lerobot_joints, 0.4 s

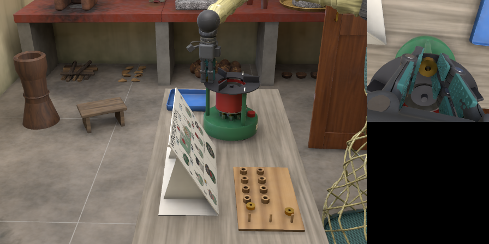R joints 97 51 77 102 93 82 -104, 752 -265 240, 0 0 -100, -44 -90 0, 25. Torso joints 733. Camera 1159 1412 943, -16 -87 -47, -98 19 -2
{"j1.pos": 97.4, "j2.pos": 51.4, "j3.pos": 76.9, "j4.pos": 102.5, "j5.pos": 92.9, "j6.pos": 82.0, "j7.pos": -103.8, "grip.pos": 23, "t1.pos": 733.2}

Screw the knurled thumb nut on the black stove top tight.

{"j1.pos": 98.1, "j2.pos": 51.2, "j3.pos": 75.9, "j4.pos": 102.3, "j5.pos": 93.4, "j6.pos": 81.5, "j7.pos": -55.7, "grip.pos": 0, "t1.pos": 733.2}
